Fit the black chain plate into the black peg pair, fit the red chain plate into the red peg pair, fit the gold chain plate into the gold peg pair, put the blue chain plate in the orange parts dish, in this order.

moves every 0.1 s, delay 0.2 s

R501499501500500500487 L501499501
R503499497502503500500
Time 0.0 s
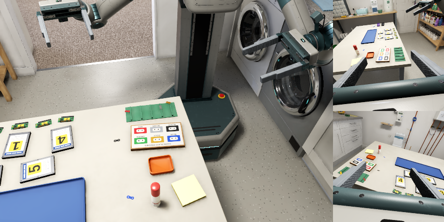C546 R423622445538531413409496458128e414660563 L568628423407531481479496598128e658665492

R507499491504509499476
R512503482507515498500
R518510474509519498488
R522519467510521498500
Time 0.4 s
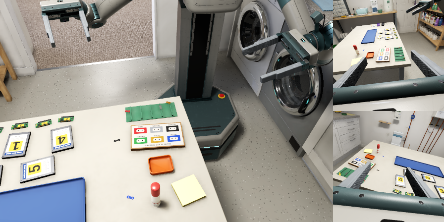C546 R424622443534533412407497463102e413659563 L568628423407531481479496598128e658665492

R525526463510523497487
R527531460510523497500
R528534459510524497487
R528535459510523497500
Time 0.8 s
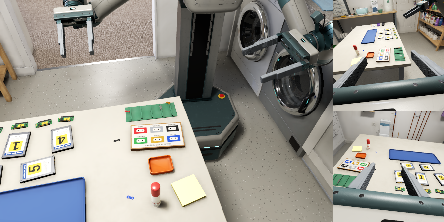C546 R431629432515543411401503485077e409655558 L568628423407531481479496598128e658664492

R527535461510523497500
R525536462510522498487
R524536463510522498500e515504419
R524538463510522498488e530514417
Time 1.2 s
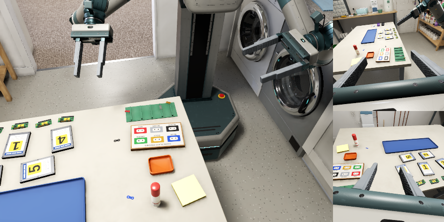C546 R439641419494553415401507511052e406653539 L568628423407531481479496598128e658664492

R526540462511522497500e541519417
R528542460511522497487e540510420
R530542460511521497500e531492424
R528543462510521498500e524479429
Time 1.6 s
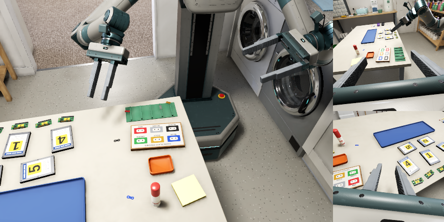C546 R446654407476563426407507536027e413656514 L568628423407531481479496598128e658664492

R524543467510522498500e524478435
R519543473510522498500e529485443
R514539481510520498500e530493456
R510534487508516498500e527498468
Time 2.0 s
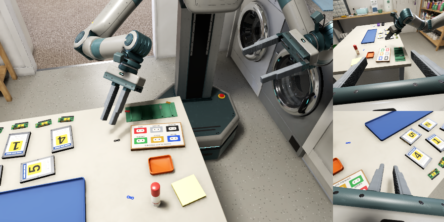C546 R455668394462571441419504558026e423653491 L568628423407531481479496598128e658664492

R506523494505510498500
hold
R501504500501502499500
hold
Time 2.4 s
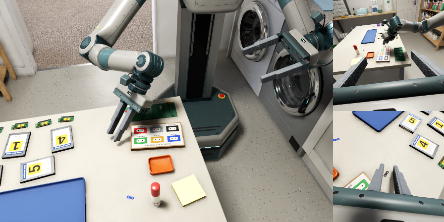C546 R458678390454576455430500571026e431651479 L568628423407531481479496598128e658665492

hold
hold
hold
R501498501
R502501501500501500490
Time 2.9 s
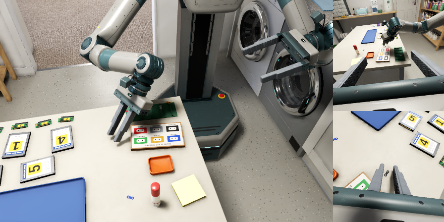C546 R458679390454577456430500572026e432652478 L568628423407531481479496598128e658665492

R503506501500504500500e504498494
R503510501500506500500e504496493
R502510501e501493493
R501507501e499494496
hold
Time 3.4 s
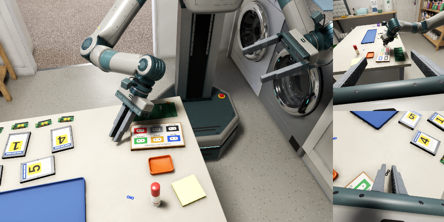C546 R458681390453577457433500574016e433651477 L568628423407531481479496598128e658665492

hold
hold
hold
R500500501500500500492
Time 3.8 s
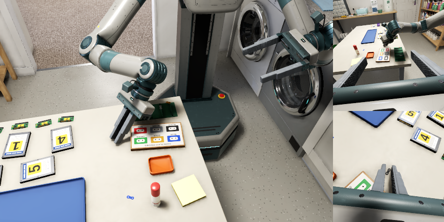C546 R458683390452577458435500576016e432650476 L568628423407531481479496598128e658664492

hold
hold
hold
hold
hold
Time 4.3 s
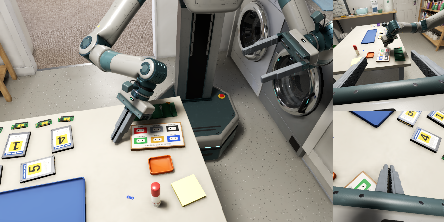C546 R458683390452577458435500576007e432650476 L568628423407531481479496598128e658664492

R500500503500498500500
R500501506500495500500e489493504
R500501511500492500500e479486508
R499501515500489500500e471479512
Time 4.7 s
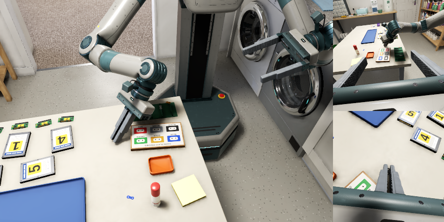C546 R458683390452577458434500575007e432650476 L568628423407531481479496598128e658664492

R498501519500486500500e466475517
R498502523501483500500e464476523
R498502525501482500500e463478528
R498502527501481499500
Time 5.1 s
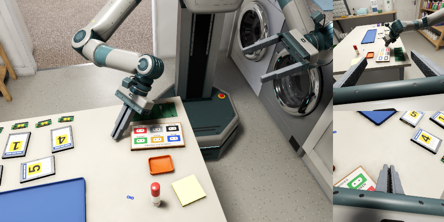C546 R458683393456576453427500568007e424644480 L568628423407531481479496598128e658665492

R499502527501480499500
R499502527501480499500
R499502527501480500500
R500502528501480500500
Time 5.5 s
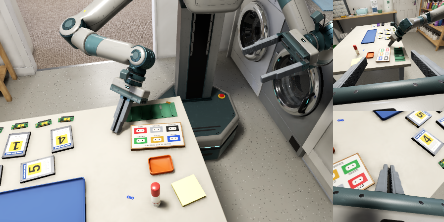C546 R458683401467576445415500552007e413637489 L568628423407531481479496598128e658665492

R500502528501480500500
R500502528501480500500
R499502528500480500500
R500502527501480500500
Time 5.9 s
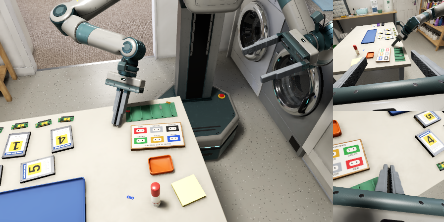C546 R457683409479577439405500533007e403629500 L568628423407531481479496598128e658665492

R500502528501480500500
R500502528501480500500
R500501528501480499500
R500501528501480499500
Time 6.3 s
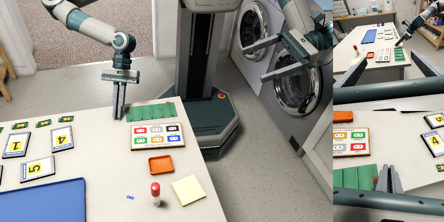C546 R457683417492576436401499512007e395617510 L568628423407531481479496598128e658665492

R500501526501482500500
R500501523501484500500
R500501518501487500500
R500501513501490500500
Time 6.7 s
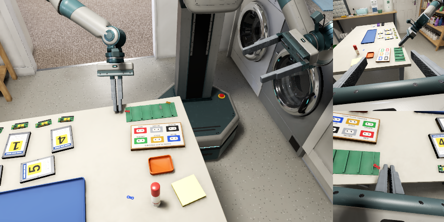C546 R457683425506576436400500491007e390603518 L568628423407531481479496598128e658665492

R500501509
hold
R500501503500499500500
R500501501
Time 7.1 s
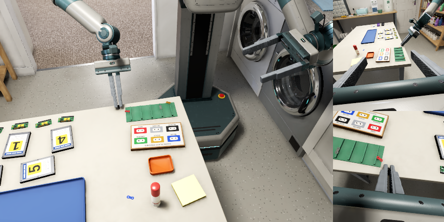C546 R457683430514577437402500479007e389595522 L568628423407531481479496598128e658665492

hold
hold
hold
hold
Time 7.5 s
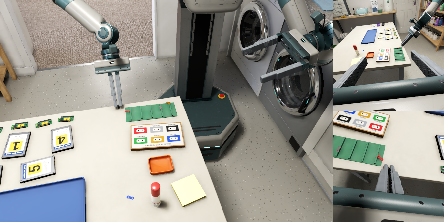C546 R457683430514577437403500478007e389595522 L568628423407531481479496598128e658664492

R500501503
R499501505
R499500506
R499500505
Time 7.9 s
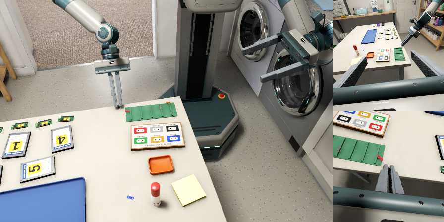C546 R457683430514577437403500478007e389595522 L568628423407531481479496598128e658664492

hold
R500500502
hold
hold
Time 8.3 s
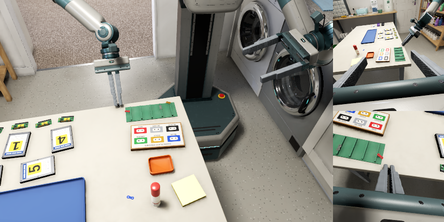C546 R456683432514577437402500478007e388593523 L568628423407531481479496598128e658665492

hold
hold
R501500501500500500510
hold
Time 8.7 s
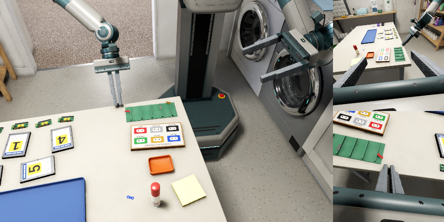C546 R456683432514577437402500478007e388593523 L568628423407531481479496598128e658664492

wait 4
R500499502
R500498503
R500498504
R500498505
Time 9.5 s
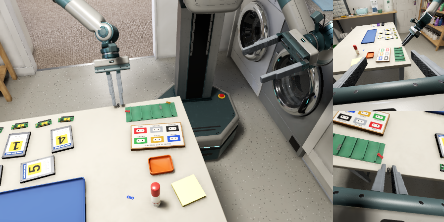C546 R456683432514577437402500478017e388593523 L568628423407531481479496598128e658664492

R500500503
R501501502
hold
R501500501
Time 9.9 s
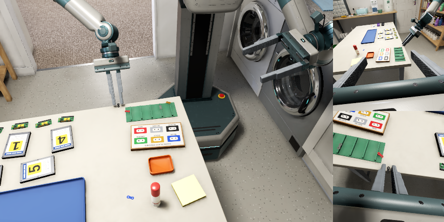C546 R456683433514577438402500478017e388592523 L568628423407531481479496598128e658664492

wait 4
R501498502
hold
hold
hold
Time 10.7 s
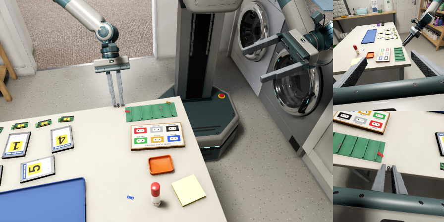C546 R456683433514577438402500478017e388592523 L568628423407531481479496598128e658664492

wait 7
R501493501
R501487501
R501486501
hold
hold
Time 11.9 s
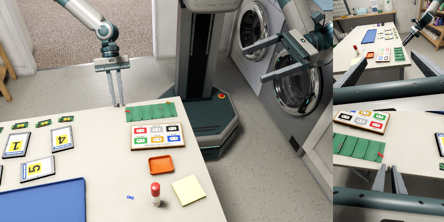C546 R456682433514577438402500478017e388591524 L568628423407531481479496598128e658664492

R500498500
hold
hold
hold
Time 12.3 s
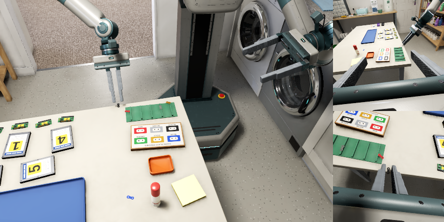C546 R456680433514577438402500478017e388590524 L568628423407531481479496598128e658665492

R501499498502500501500
R502500496503500501500
R503500495503500501500
R502500498
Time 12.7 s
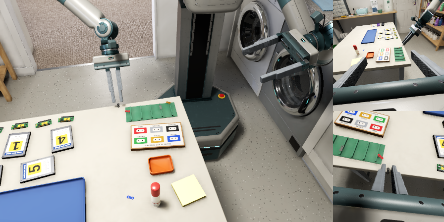C546 R456680433514577438402500478017e388590524 L568628423407531481479496598128e658664492

hold
hold
hold
R500503501500500500496
R500507500
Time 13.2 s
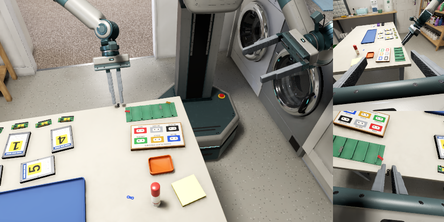C546 R457680432514579440402500478017e388593523 L568628423407531481479496598128e658664492

R500509500
R501507501
R501504501
hold
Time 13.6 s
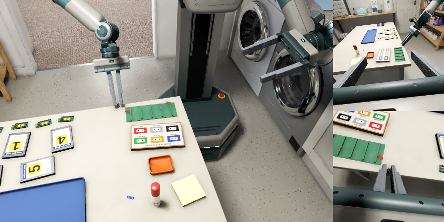C546 R457682431514579440402500478013e389594522 L568628423407531481479496598128e658665492

R500500501
hold
hold
R500500501501500500496
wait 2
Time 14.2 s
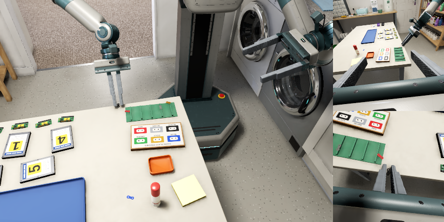C546 R457683431514579440402500478012e389594522 L568628423407531481479496598128e658664492

hold
hold
hold
R501500500
R501501499
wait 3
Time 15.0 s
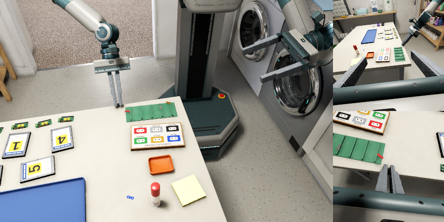C546 R456683432514579441402500478007e389595522 L568628423407531481479496598128e658664492

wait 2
R501501500
R500501502
R500500503
R500500504
hold
R500500504500500500500
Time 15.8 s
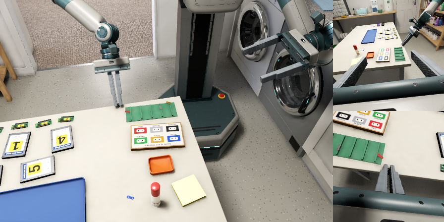C546 R456683432514579440403500478007e389594522 L568628423407531481479496598128e658664492

L501499502
hold
hold
hold
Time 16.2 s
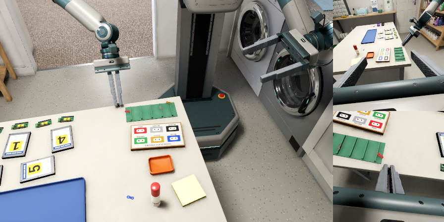C546 R456683432514579440403500478007e389594522 L568628423407531481479496598128e658664492

hold
R501500502500500500510
hold
hold
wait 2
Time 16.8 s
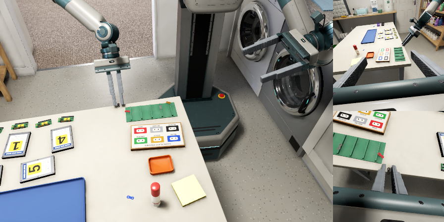C546 R457683432514579440403500478017e388593523 L568628423407531481479496598128e658665492

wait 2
R500498502
R500497503 L500499501
hold
R501498504
R501500503
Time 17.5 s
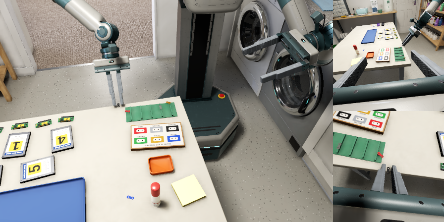C546 R456683433514579440402500478017e388593523 L568628423407531481479496598128e658665492

R501502502
hold
hold
hold
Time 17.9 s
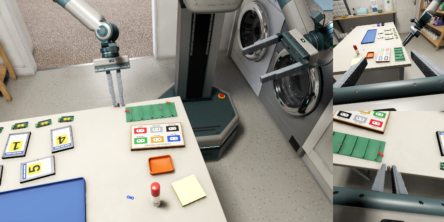C546 R456683433514579440403500478017e388593523 L568628423407531481479496598128e658665492

hold
R500499501500500500497
hold
hold
R501499501500500501497
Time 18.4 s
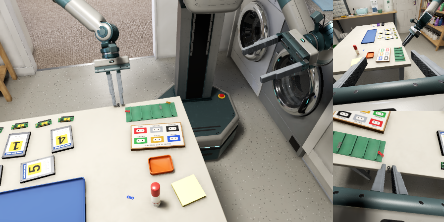C546 R456684433514579440403500478014e388593523 L568628423407531481479496598128e658665492

hold
R501499501500500500497
hold
hold
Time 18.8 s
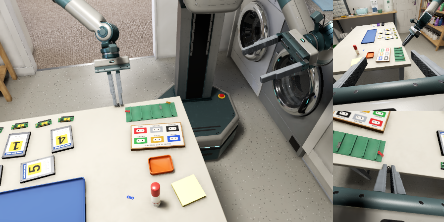C546 R456684433513579440403500478008e388593523 L568628423407531481479496598128e658665492

hold
hold
R501496500500500500496
R501492499500500500497
R501487499
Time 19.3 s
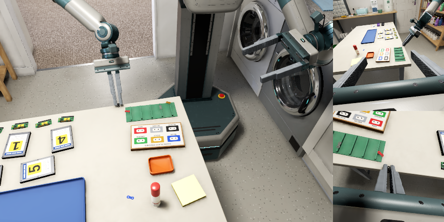C546 R456684433514579440403500478008e388593523 L568628423407531481479496598128e658665492

R502484500500499501500
R506482498500494501500
R512482494500488500500
R519484489500482500500
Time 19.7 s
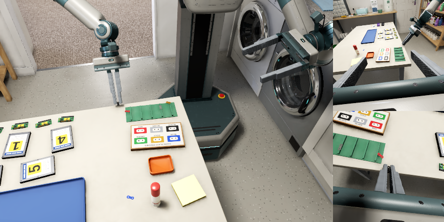C546 R456681433514579441403500478008e388592523 L568628423407531481479496598128e658665492

R526487486500478500500
R531489482499476500500 L501499501
R534490481499475499500
R536491479499474499500
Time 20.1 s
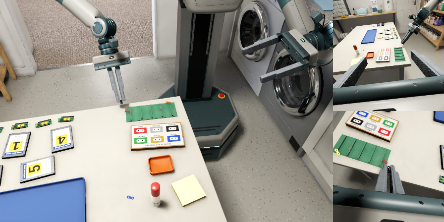C546 R461676430523580444407500462008e388592523 L568628423407531481479496598128e658665492

R537492479500474499500
R538493479500474500500
R538494480499474500500
R538496480499474500500
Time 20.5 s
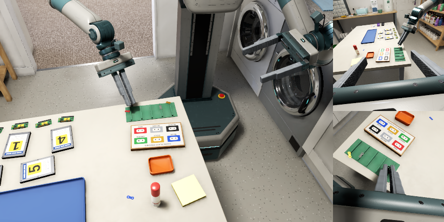C546 R470674424536579451419500441008e390602517 L568628423407531481479496598128e658664492

R537497480499474500500
R537498480500474500500
R537499480500474500500
R537500481500474500500
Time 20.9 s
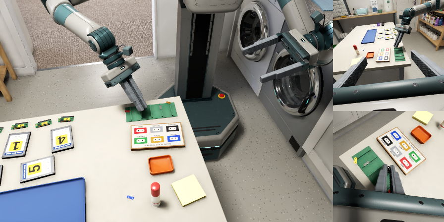C546 R483673417549579464441500419008e396615506 L568628423407531481479496598128e658664492

R536501481499475500500
R536502481499475500500
R535503481499475500500
R532504483500475500500
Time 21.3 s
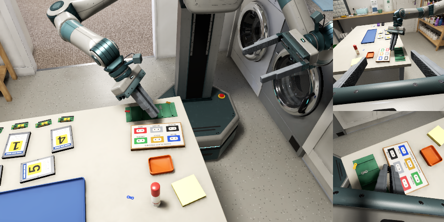C546 R494673410558579480466500406008e405626492 L568628423407531481479496598128e658664492

R527506486500475500500
R520509491500478500500
R513510494499481500500
R507508498
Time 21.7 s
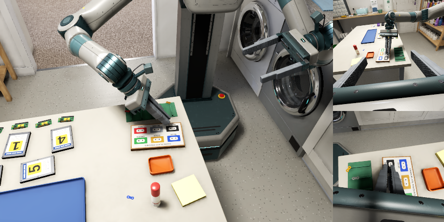C546 R504675404561579496494500400008e418632478 L568628423407531481479496598128e658664492

hold
R502501501500498501500
hold
hold
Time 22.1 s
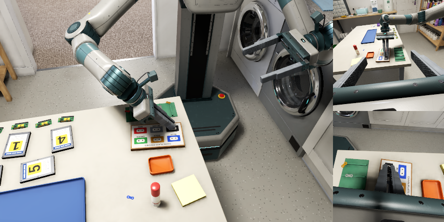C546 R508678402561579506510500401008e424634472 L568628423407531481479496598128e658664492

hold
R500499501
R500499501500500500497
hold
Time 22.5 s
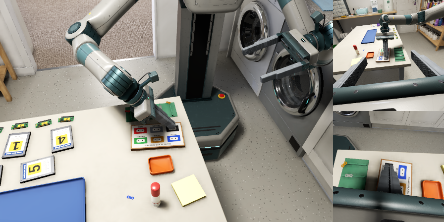C546 R508678402561579507511500401001e425634472 L568628423407531481479496598128e658665492

hold
R502500499500502500500
R503501498500505500500
R503502498500506500500
